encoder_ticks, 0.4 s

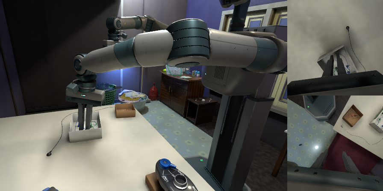R joints 121 44 -120 95 -69 82 100, 630 -310 211, 0 0 -100, 84 54 0, 60. L joints 96 17 -112 64 -79 69 -60, 775 117 40, 10 -3 -99, 96 -26 11, 13. Torso joints 636. Camera 692 700 383, -24 -91 -33, -97 24 5
3427,2549,688,3125,1265,2978,3191,60,3139,2237,775,2781,1148,2831,1369,13,636

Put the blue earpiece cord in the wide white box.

3427,2549,688,3125,1265,2977,3191,60,3148,2239,779,2784,1152,2840,1369,13,636
